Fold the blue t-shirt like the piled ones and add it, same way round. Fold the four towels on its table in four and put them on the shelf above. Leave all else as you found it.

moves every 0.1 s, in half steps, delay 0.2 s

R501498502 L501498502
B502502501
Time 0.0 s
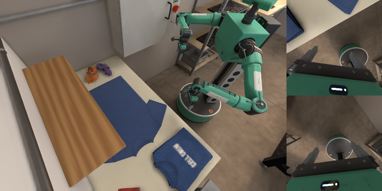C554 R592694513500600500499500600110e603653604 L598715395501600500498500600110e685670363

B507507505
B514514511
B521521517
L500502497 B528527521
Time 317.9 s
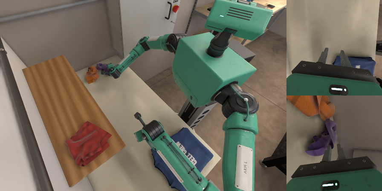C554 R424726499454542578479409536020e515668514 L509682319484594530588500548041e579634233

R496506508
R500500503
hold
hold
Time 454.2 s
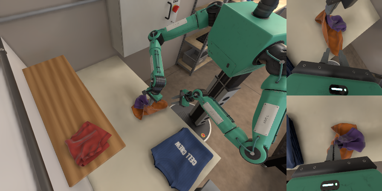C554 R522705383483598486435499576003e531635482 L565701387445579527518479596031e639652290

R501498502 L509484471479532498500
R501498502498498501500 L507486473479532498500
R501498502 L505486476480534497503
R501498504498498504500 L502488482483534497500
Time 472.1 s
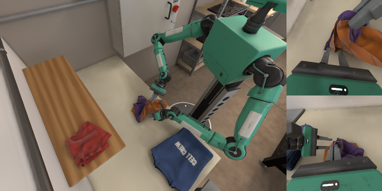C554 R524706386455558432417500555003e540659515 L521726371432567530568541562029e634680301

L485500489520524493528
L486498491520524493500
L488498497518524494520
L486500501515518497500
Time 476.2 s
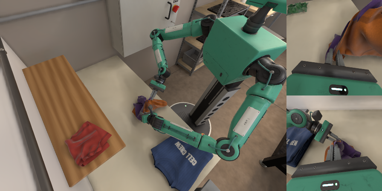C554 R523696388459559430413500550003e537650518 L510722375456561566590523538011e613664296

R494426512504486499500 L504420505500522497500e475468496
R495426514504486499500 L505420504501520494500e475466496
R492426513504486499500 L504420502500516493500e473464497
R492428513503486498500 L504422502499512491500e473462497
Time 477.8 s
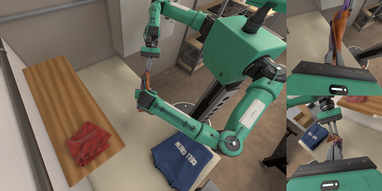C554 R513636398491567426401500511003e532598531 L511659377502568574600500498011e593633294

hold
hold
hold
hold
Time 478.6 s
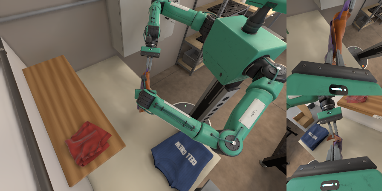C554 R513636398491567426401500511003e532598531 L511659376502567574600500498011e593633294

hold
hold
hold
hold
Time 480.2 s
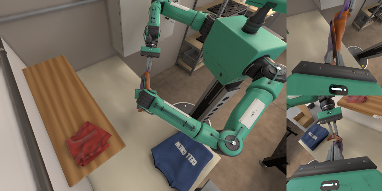C554 R513636398491567426401500511003e532598531 L511659376502567574600500498011e593633294

hold
hold
hold
hold
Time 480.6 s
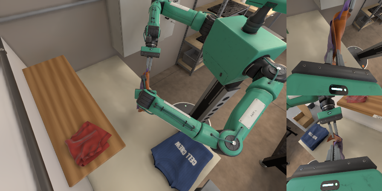C554 R513636398491567426401500511003e532598531 L511659376502567574600500498011e593633294

hold
hold
hold
hold
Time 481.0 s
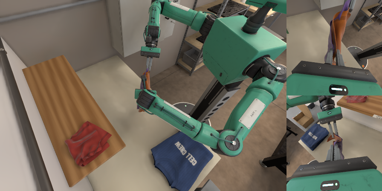C554 R513636398491567426401500511003e532598531 L511659376502567574600500498011e593633294

hold
hold
hold
hold
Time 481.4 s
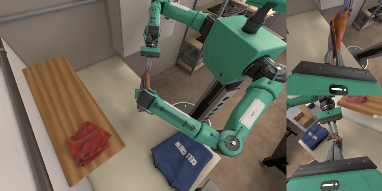C554 R513636398491567426401500511003e532598531 L511659376502567574600500498011e593633294

hold
hold
hold
hold
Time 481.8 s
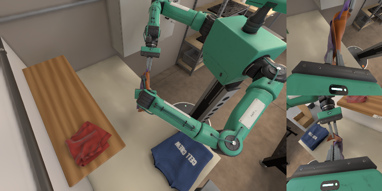C554 R513636398491567426401500511003e532598531 L511659376502567574600500498011e593633294

hold
hold
hold
hold
hold
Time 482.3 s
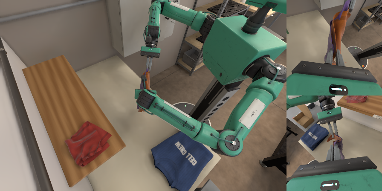C554 R513636398491567426401500511003e532598531 L511659376502567574600500498011e593633294

hold
hold
hold
hold
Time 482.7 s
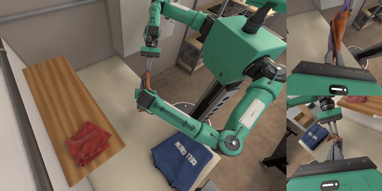C554 R513636398491567426401500511003e532598531 L511659376502567574600500498011e593633294

hold
hold
hold
hold
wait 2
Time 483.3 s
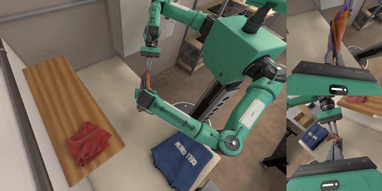C554 R513636398491567426401500511003e532598531 L511659376502567574600500498011e593633294

hold
hold
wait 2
L506506508507500500500
L508514519514500499500e502522506
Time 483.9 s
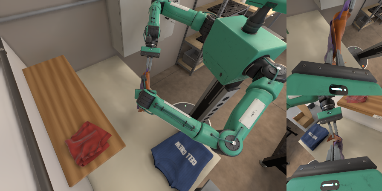C554 R513636398491567426401500511003e532598531 L511659376502567574600500498011e593633294

L508518524517500500500
L506516523516500501500
L508516524516500501500
L506514525517500500500
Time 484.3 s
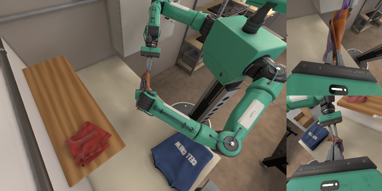C554 R514636398491567426401500511003e532598531 L512661380502561579600500498011e594636295

L507514527516500498500
L506514525516500498500
L506512525516500501500
L506512525516500501500
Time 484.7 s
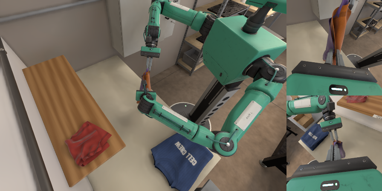C554 R514636398491567426401500511003e532598531 L513665386502550586600500498011e595645298

L504510526517500500500
L503508525516500498510
L503506518
L504502509503500500500
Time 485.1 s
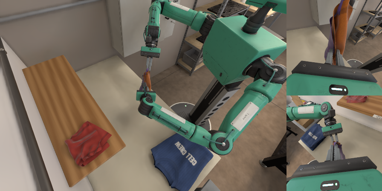C554 R514636398491567426401500511003e532598531 L513668391502539592600500497015e596652301

L504498505
L504498505
hold
hold
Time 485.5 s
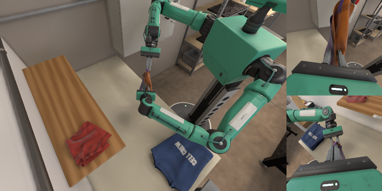C554 R514636398491567426401500511003e532598531 L513669393502537593600500497021e596653302

hold
hold
hold
hold
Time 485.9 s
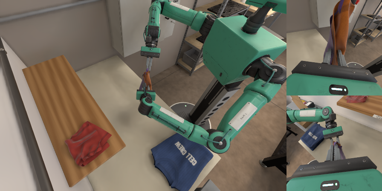C554 R513636398491567426401500511003e532598531 L513669394502537593600500497021e596653302

hold
hold
hold
L503498498
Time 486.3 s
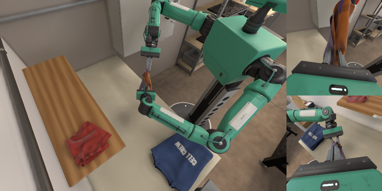C554 R513636398491567426401500511003e532598531 L513669394502537593600500497021e596653302

hold
L504498499
hold
hold
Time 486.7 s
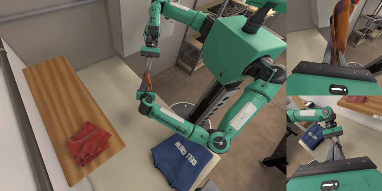C554 R513636398491567426401500511003e532598531 L513669393502537593600500497021e596653302

hold
hold
hold
hold
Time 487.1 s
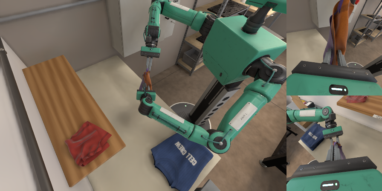C554 R513636398491567426401500511003e532598531 L513669393502537593600500497021e596653302

hold
hold
hold
hold
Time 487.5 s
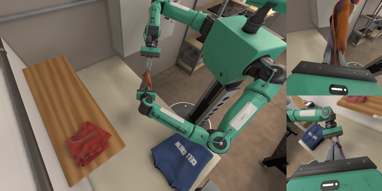C554 R513636398491567426401500511003e532598531 L513669393502537593600500497021e596653302

hold
L503498488
L504500478e506494491
L503502470e507494490
L506502471e504496492
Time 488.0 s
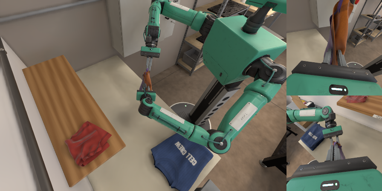C554 R513636398491567426401500511003e532598531 L513669391502537593600500498021e597653301

L511506477
L515508484
L522510489
L524512492
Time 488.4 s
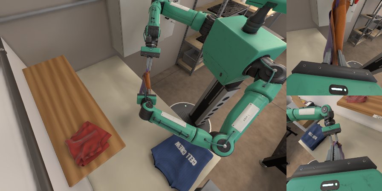C554 R513636398491567426401500511003e532598531 L515671386502537593600500497021e600653298

L521514502
L517516510
L513516515
L513514518
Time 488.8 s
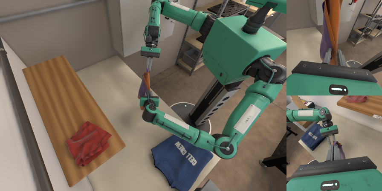C554 R514636398491567426401500511003e532598531 L519674386502537593600500498021e603655297

L509506513
hold
hold
hold
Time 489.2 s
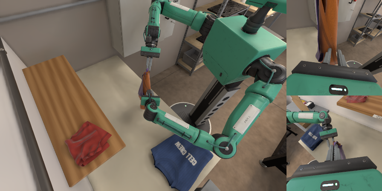C554 R513636398491567426401500511003e532598531 L520676389502537593600500497021e603656298

hold
hold
hold
hold
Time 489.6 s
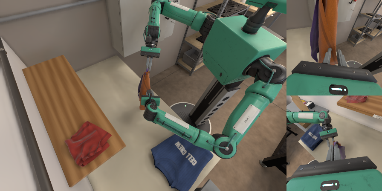C554 R513636398491567426401500511003e532598531 L520676389502537593600500497021e603656298

hold
hold
hold
hold
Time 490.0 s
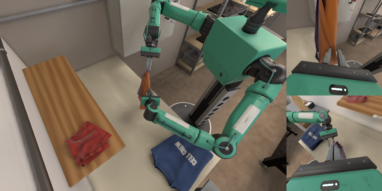C554 R514636398491567426401500511003e532598531 L520676389502537593600500497021e603656298

hold
hold
hold
hold
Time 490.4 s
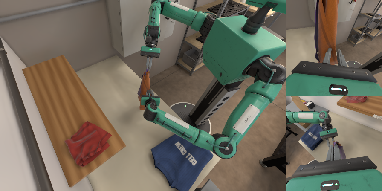C554 R514636398491567426401500511003e532598531 L520676389502537593600500497021e603656298

hold
hold
hold
hold
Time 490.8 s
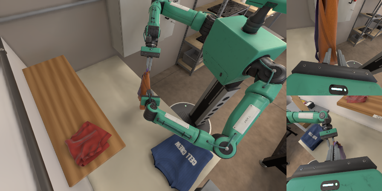C554 R513636398491567426401500511003e532598531 L520676389502537593600500497021e603656298

hold
hold
hold
hold
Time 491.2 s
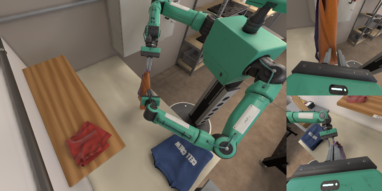C554 R513636398491567426401500511003e532598531 L520676389502537593600500497021e603656298

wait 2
L497488485500500500504
L493478470500500500507
L489470468
L490466475500500500505
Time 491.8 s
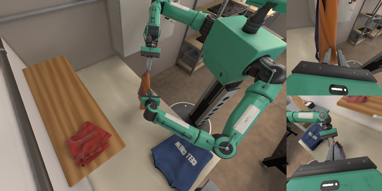C554 R513636398491567426401500511003e532598531 L520674387502537593600500497028e603655297

L487462482e485476496
L485460486500500500504
L484458492
L486458498500500500504
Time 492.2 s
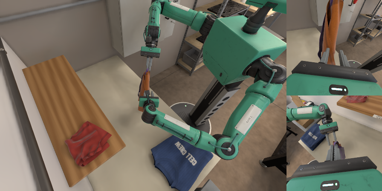C554 R514636398491567426401500511003e532598531 L517668382502537593600500498033e602652296

L486456501
L486456505500500500503
L485460511
L486464515
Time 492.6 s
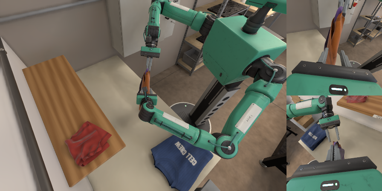C554 R513636398491567426401500511003e532598531 L513660381502537593600500498041e599648296

L493478510e484486509
Le492490503
hold
L503498500
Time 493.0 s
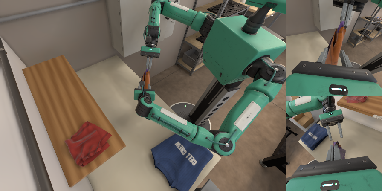C554 R513636398491567426401500511003e532598531 L510653383503537593600499497044e595644298

hold
hold
hold
hold
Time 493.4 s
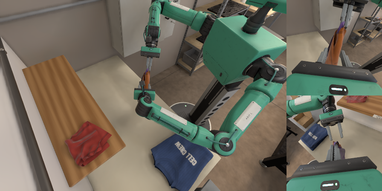C554 R514636398491567426401500511003e532598531 L510653383502537593600500497044e595644298

hold
hold
hold
hold
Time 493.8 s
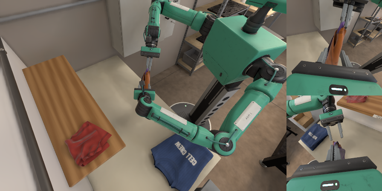C554 R513636398491567426401500511003e532598531 L510653383502537593600500498044e595644298

hold
hold
hold
hold
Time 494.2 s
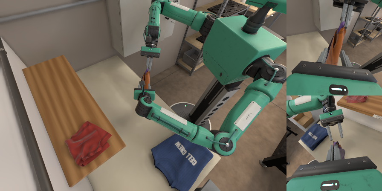C554 R513636398491567426401500511003e532598531 L510653383502537593600500498044e595644298

hold
hold
hold
hold
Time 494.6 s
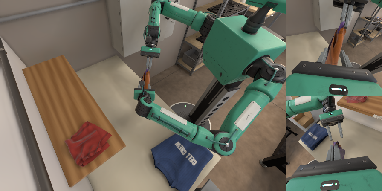C554 R513636398491567426401500511003e532598531 L510653383502537593600500498044e595644298

hold
hold
hold
hold
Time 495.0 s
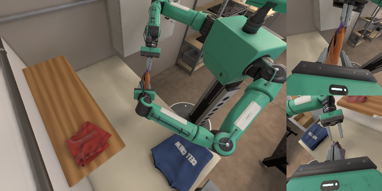C554 R513636398491567426401500511003e532598531 L510653383502537593600500498044e595644298

hold
hold
hold
hold
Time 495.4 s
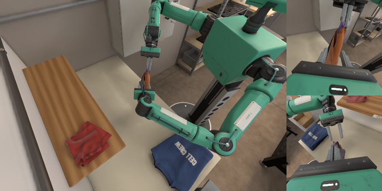C554 R513636398491567426401500511003e532598531 L510653383502537593600500498044e595644298

hold
hold
hold
hold
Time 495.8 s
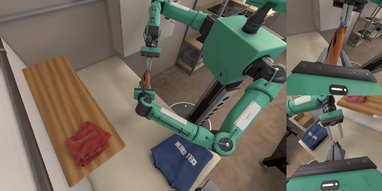C554 R513636398491567426401500511003e532598531 L510653383502537593600500498044e595644298

hold
hold
hold
hold
hold
